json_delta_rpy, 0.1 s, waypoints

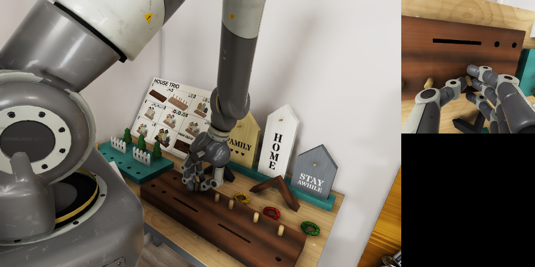R 465 178 65, -8 24 -97, -24 94 25, 7, tips 0 -14 176, 30 6 176, 0 16 179, -30 6 176. Base. Camera 41 -315 492, 60 71 -38, 78 -62 8

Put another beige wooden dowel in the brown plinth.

{"arm": {"position": {"x": 0.2, "y": 0.0, "z": 0.1}, "rotation": {"roll": 0.0, "pitch": -0.1, "yaw": 0.0}, "grip": 0.07, "thumb": {"thumb_x": 0.0, "thumb_y": -2.0, "thumb_z": 0.0}, "index": {"index_x": 0.0, "index_y": 3.0, "index_z": 0.0}, "middle": {"middle_x": 0.0, "middle_y": 2.0, "middle_z": 0.0}, "ring": {"ring_x": 0.0, "ring_y": 3.0, "ring_z": 0.0}}, "base": {"forward": -0.1, "left": 0.0, "turn_left": 0.0}}
